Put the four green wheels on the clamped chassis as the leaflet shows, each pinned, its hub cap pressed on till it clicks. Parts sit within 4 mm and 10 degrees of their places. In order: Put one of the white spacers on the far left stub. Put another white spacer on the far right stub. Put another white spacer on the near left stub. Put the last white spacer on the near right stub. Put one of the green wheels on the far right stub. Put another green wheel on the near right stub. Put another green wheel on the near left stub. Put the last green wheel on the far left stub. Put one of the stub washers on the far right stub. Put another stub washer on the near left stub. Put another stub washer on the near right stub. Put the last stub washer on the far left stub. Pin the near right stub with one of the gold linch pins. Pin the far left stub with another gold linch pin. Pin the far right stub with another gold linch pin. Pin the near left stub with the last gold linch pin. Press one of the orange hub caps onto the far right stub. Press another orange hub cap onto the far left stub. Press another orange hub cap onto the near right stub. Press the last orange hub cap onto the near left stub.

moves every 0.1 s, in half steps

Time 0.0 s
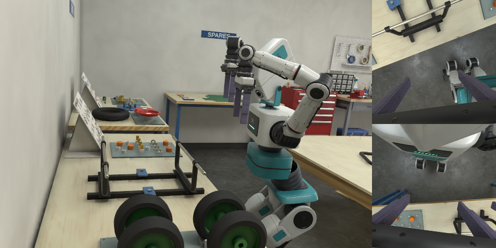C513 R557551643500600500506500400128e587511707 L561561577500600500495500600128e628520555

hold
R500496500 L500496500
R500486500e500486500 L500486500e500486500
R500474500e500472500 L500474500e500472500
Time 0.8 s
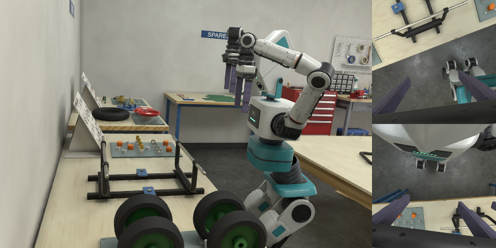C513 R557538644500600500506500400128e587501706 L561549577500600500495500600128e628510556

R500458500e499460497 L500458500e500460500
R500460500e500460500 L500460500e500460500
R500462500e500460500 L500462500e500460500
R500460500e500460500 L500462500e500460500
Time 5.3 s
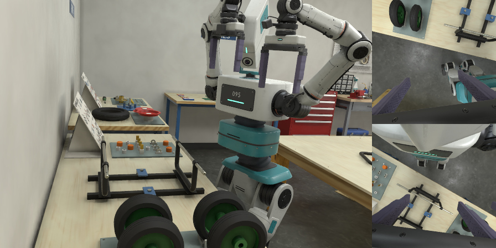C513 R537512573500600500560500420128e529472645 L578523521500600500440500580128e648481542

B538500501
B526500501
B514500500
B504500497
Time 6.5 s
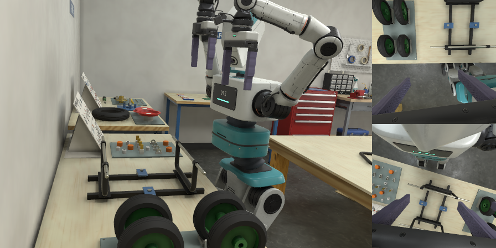C513 R517512581500600500540500408128e524472651 L544523521500600500461500592128e615481523

B500500425
B500500423
B500500424
B500500425
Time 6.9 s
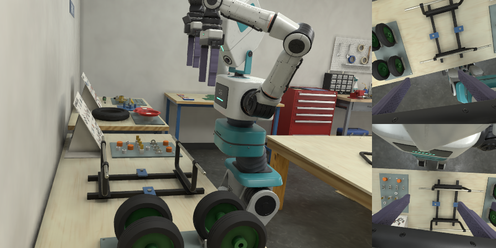C513 R509512597500600500517500401128e532472664 L521523532500600500483500599128e590481518

B500500429
B500500434
B500500441
B500500449
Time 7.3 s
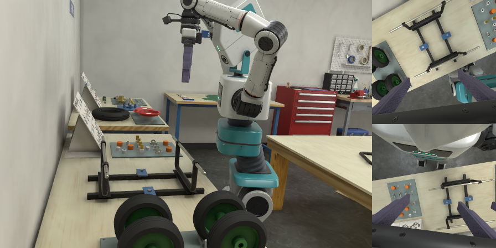C513 R505512614500600500495500400128e541472673 L501523548500600500506500600128e568481518

B500500459
B500500469
L503500499 B500500479
R501500498 B500500490
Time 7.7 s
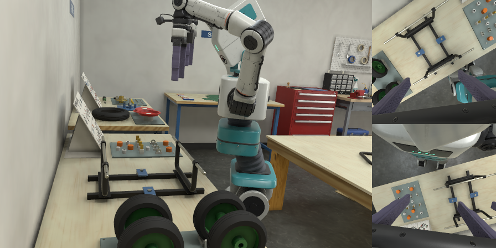C513 R504512621500600500486500401128e546472677 L495523555500600500514500599128e557481520

hold
L501500498
hold
hold
hold
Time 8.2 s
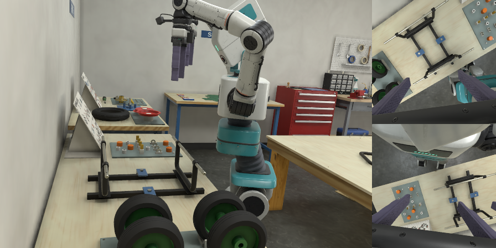C513 R504512620500600500486500401128e546472677 L496523555500600500514500599128e557481520

R501502498498500499500
R500504494495498496500
R500508487486496491500
R498512480477492488500e482506528
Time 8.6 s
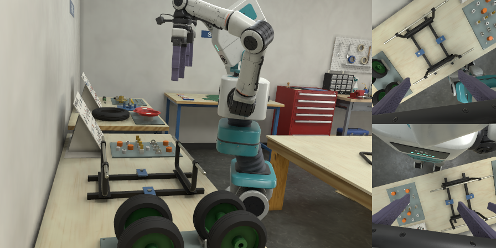C513 R504513619503600495487495401128e544473679 L496523555500600500514500599128e557482520

R499514474470492483500e477508534
R502512465463492478500e468514544
R502506458454492475500e462520554
R499498455444496472500e458526564
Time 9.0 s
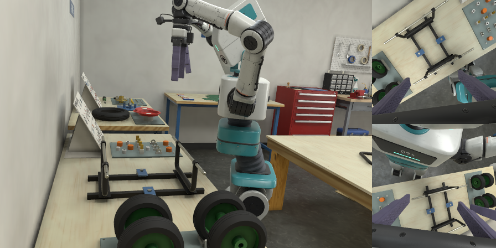C513 R505516610522590463491464407128e538476688 L496523555500600501514500599128e557481520

R494486456439502468500e456534571
R485470459434508466500e454544575
R470456464430514465500e457552580
R450446474429524462500e462558582
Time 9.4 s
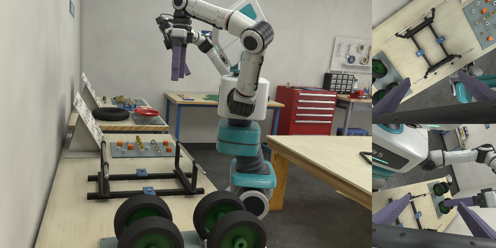C513 R500508601537552423470428437128e528485704 L495523555500600501514499599128e557482520

R426440489431534461500e469562582
R402442506436544460500e478564579
R381450524444552461500e489562574
R365464539454556462500e496558566
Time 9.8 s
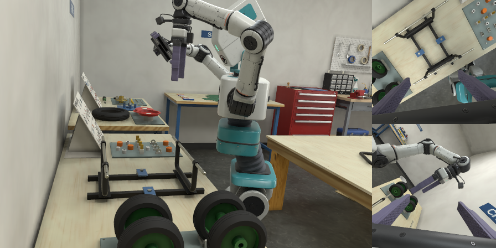C513 R477497604512503401434425490128e523499721 L495523555500600501514499599128e557482520

R358480554462560463500e503550558
R358498566471562462500e509544552
R362518579480562461500e513538547
R371540588486560461500e514534543
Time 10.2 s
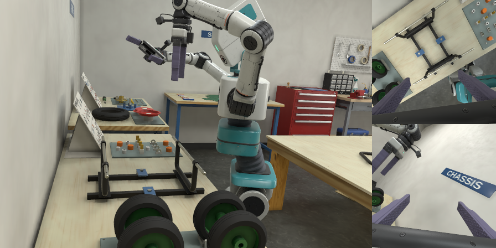C513 R446498620465486408422449537128e524509732 L496523555500600501514500599128e557482520

R383560597493558459500e516532539
R401578601498554457500e518528534
R422592602503550456500e521524531
R443608601507546456500e519524530
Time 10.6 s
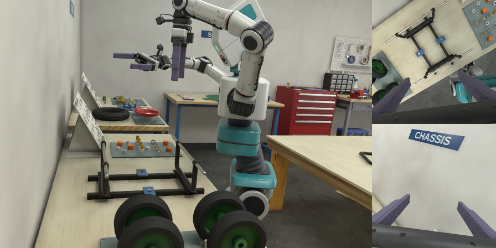C513 R426517642429503429431474568128e528515740 L495523555500600501514500599128e557482520

R465616598510542455500e520524528
R486618595510536453500e520522526
R504618586510530455500e520518522
R520614577511526457500e519516519
